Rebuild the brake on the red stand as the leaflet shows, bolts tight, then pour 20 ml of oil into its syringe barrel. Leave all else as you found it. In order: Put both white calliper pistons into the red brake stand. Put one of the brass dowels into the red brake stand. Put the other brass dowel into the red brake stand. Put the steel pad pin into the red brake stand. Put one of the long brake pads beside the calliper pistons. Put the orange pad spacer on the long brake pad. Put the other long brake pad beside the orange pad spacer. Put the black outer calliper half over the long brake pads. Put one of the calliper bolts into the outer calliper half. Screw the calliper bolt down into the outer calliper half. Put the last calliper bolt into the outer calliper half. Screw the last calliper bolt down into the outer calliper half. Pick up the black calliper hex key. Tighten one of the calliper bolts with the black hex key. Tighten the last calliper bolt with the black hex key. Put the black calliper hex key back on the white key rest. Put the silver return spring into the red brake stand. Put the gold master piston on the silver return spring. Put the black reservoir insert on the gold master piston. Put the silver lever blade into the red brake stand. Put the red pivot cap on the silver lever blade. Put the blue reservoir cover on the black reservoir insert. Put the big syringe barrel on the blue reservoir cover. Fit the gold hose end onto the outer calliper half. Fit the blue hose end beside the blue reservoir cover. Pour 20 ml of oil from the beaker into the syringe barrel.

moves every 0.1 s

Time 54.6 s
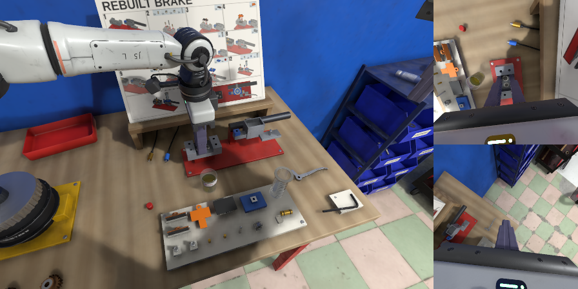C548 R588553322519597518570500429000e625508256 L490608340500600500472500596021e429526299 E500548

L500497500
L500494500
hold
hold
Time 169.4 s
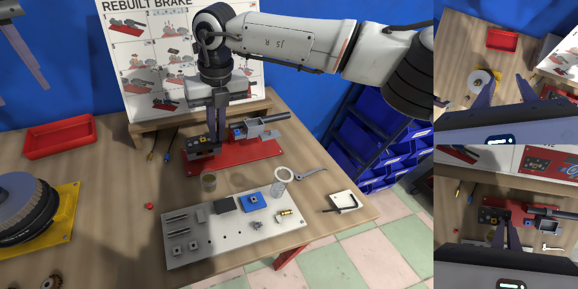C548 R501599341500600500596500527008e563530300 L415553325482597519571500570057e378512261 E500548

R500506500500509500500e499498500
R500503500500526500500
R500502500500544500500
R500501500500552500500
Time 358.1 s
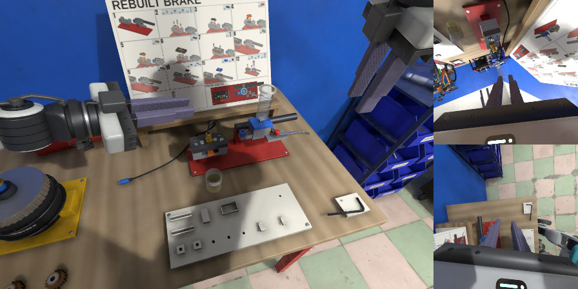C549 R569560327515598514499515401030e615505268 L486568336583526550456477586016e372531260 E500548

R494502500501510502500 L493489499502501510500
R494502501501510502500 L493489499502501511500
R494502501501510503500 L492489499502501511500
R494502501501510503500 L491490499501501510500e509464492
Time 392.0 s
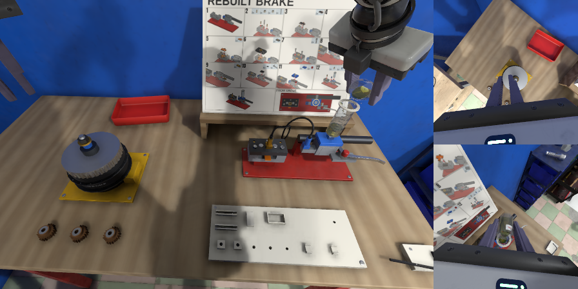C549 R581566341548583530553500415041e604495272 L415553324481597518571500571016e381497254 E500548

hold
hold
hold
hold
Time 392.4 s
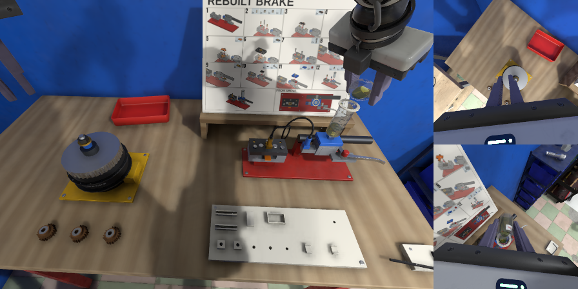C549 R581566341548583530553500415041e604495272 L415553324481597518571500571016e381497254 E500548

hold
hold
hold
hold
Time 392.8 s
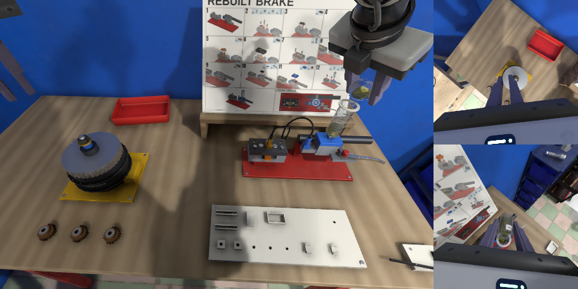C549 R581566341548583530553500415041e604495272 L415553324481597518571500571016e381497254 E500548

hold
hold
hold
hold
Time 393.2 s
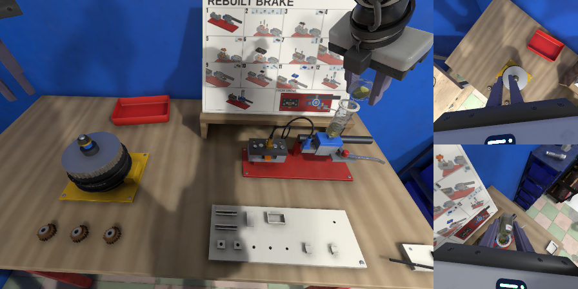C549 R581566341548583530553500415041e604495272 L415553324481597518571500571016e381497254 E500548

hold
hold
hold
hold
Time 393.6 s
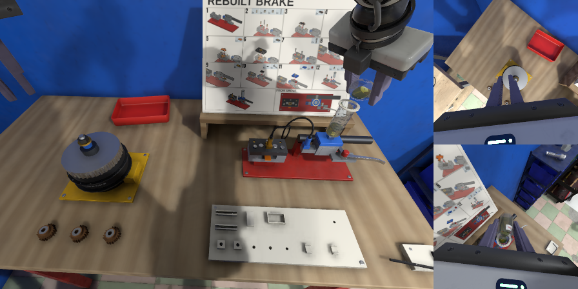C549 R581566341548583530553500415041e604495272 L415553324481597518571500571016e381497254 E500548

hold
hold
hold
hold
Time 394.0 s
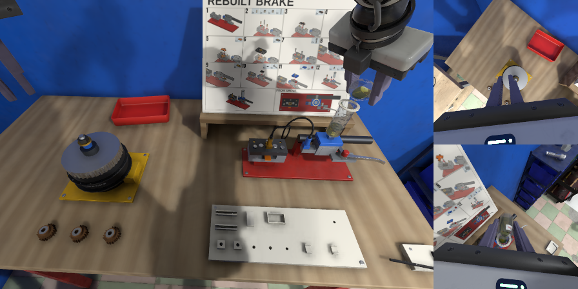C549 R581566341548583530553500415041e604495272 L415553324481597518571500571016e381497254 E500548

hold
hold
hold
hold
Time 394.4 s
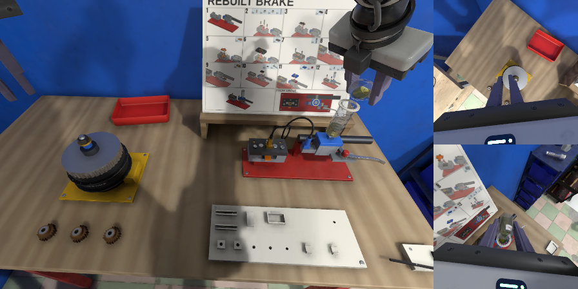C549 R581566341548583530553500415041e604495272 L415553324481597518571500571016e381497254 E500548

hold
hold
hold
hold
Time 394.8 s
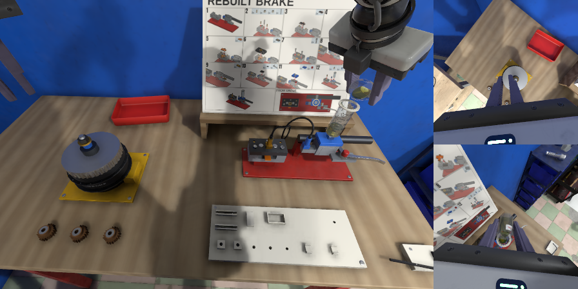C549 R581566341548583530553500415041e604495272 L415553324481597518571500571016e381497254 E500548

hold
hold
R500499500502500498500
R501499500503500495500
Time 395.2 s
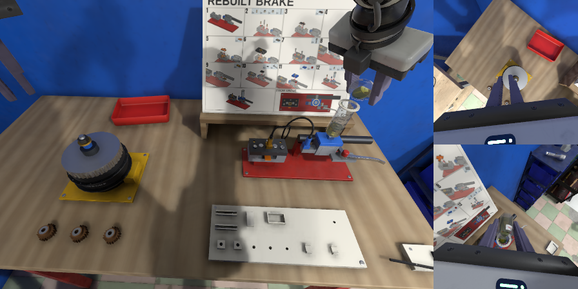C549 R581566342549582531553500415041e603495272 L415553324481597518571500571016e381497254 E500548

R501499500503500494500
R500499501503500495500
hold
hold
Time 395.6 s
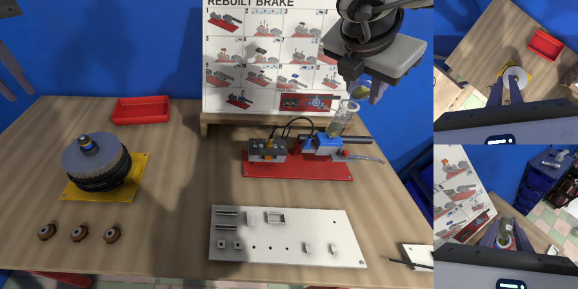C549 R582565342554577534553500415041e601494273 L415553324481597518571500571016e381497254 E500548

hold
hold
hold
hold
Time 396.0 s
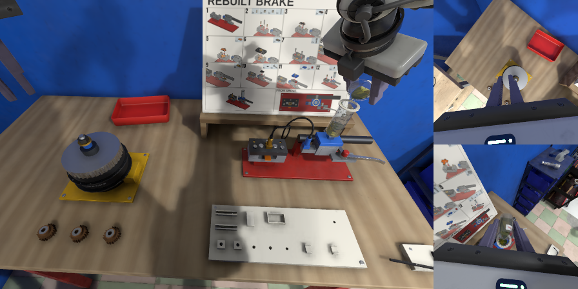C549 R582565342554577534553500415041e601494273 L415553324481597518571500571016e381497254 E500548

R500501499497500505500
R500502499494500510500
R499502500492500512500
R499502500492500513500
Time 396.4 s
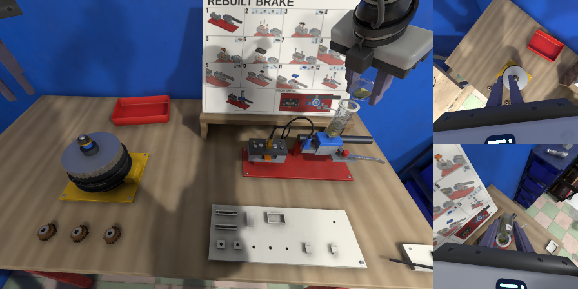C548 R581566342544585527553500415041e605496271 L415552324481597518571500571016e381497254 E500548

R498501499492500513500
R498501499493500512500
R499501499494500509500
R500501499496500506500
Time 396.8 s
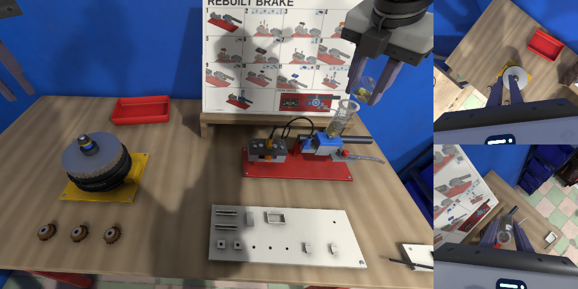C548 R581566341528594518553500415041e608499270 L415553324481597518571500571016e381497254 E500548

R499500500498500503500
hold
hold
hold
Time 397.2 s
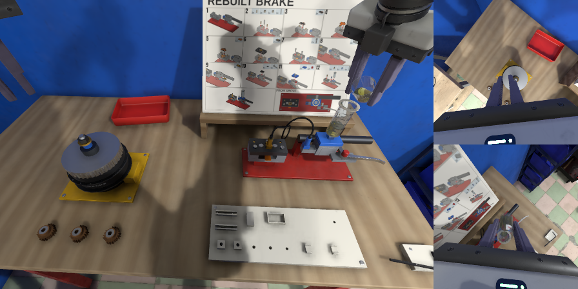C549 R581566341526595516553500415041e609499270 L415553324481597518571500571016e381497254 E500548

hold
hold
hold
hold
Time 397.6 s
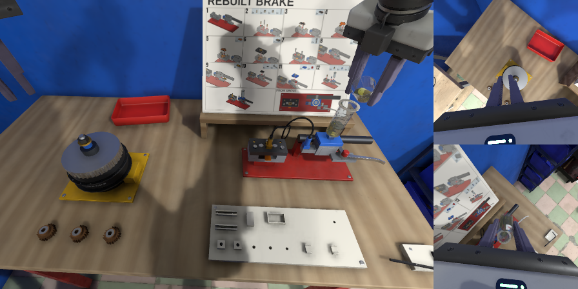C549 R581566341526595516553500415041e608499270 L415553324481597518571500571016e381497254 E500548

hold
R501490500
R500481498e500497498
R497481490
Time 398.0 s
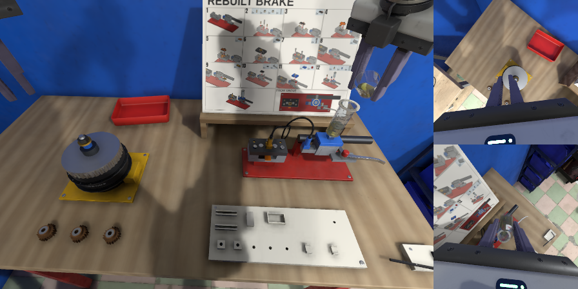C549 R581562341526595516553500415041e608498270 L415553324481597518571500571016e381497254 E500548

R495487479
R491493463
R487499451
R483505445e514499480
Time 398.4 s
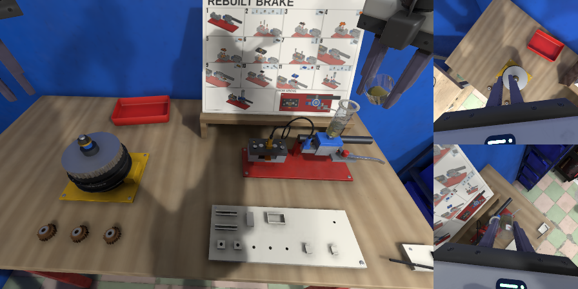C549 R577559326526595517553501415041e613496262 L415553324481597518571500571016e381497254 E500548

R480509444498501502500e513502484
R477514447497503508500e515506484
R475518451495505515500e520513483
R475520460493509524500e527526479
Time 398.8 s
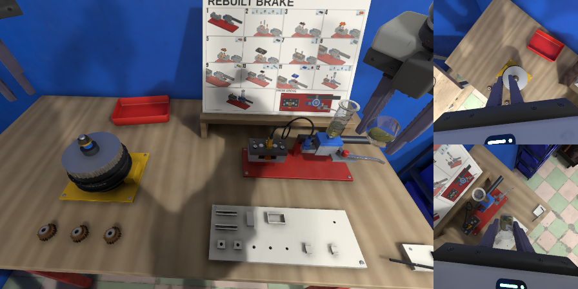C548 R567564303516598514550504413041e620499255 L415553324482597518571500571016e381497254 E500548

R476520470492514530500e532538475
R474523477492518531500e530543475
R471526482492521530500
R466532492492524527500
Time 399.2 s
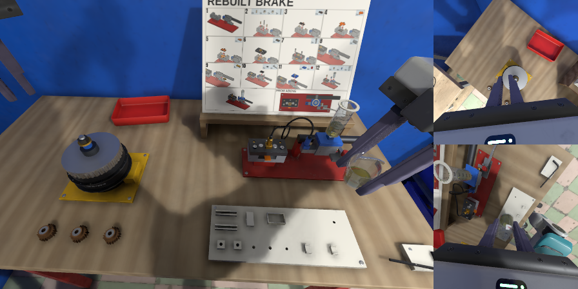C549 R555575292474596504522510403041e632516244 L415553324482597518571500571016e381497254 E500548

R463537503493527523500
R464539515495529517500
R467539524497530512500e493494518
R472536528498528507500e483478531
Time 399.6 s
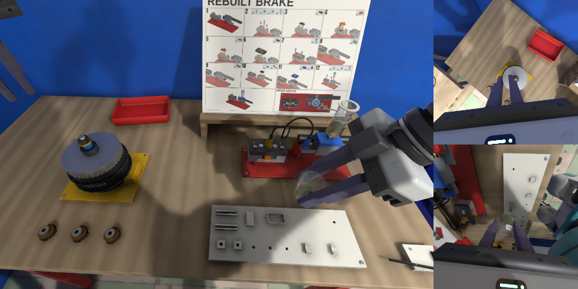C548 R542589296453587511483503402041e633520246 L415553324481597518571500571016e381497254 E500548

R478532530500526504500e473467538
R482532530500523502500e468472543
R485534529500519501500e468492545
R488533525501514500500e477507538
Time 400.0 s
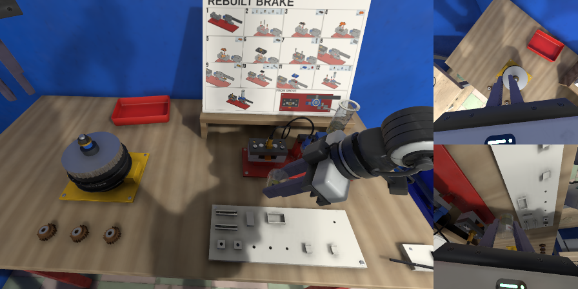C548 R532604309455585526448499414041e621511265 L415552324481597518571500571016e381497254 E500548

R493525516502507500500e484509525
R497515508e491504513
R499506503501501500500
hold
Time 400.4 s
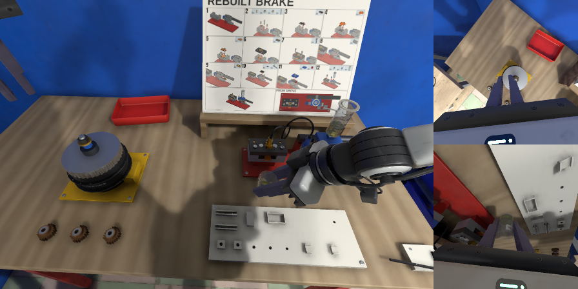C548 R529614314457585532440500420041e616514272 L415553324481597518571500571016e381497254 E500548

hold
hold
R500503501500499499500
R501506501
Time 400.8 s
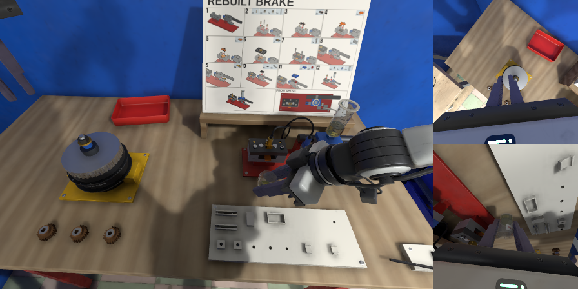C548 R529614314458585532440500420041e616514272 L415553324481597518571500571016e381497254 E500548

R501507500
R500507500
R500506501
R500505500
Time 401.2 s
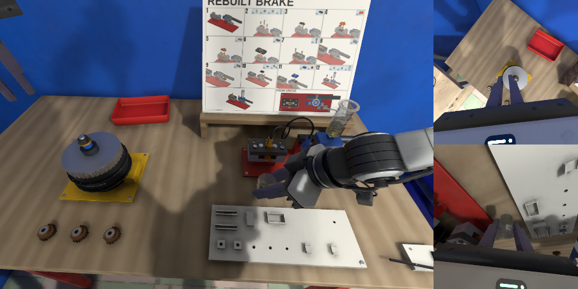C548 R529617314458585532440500420041e616516273 L415553324481597518571500571016e381497254 E500548

hold
hold
R500501500500500500517
hold
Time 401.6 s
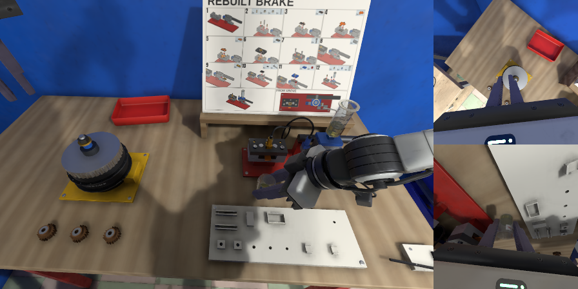C548 R529618315458585532440500420041e616517273 L415553324481597518571500571016e381497254 E500548

hold
hold
hold
hold
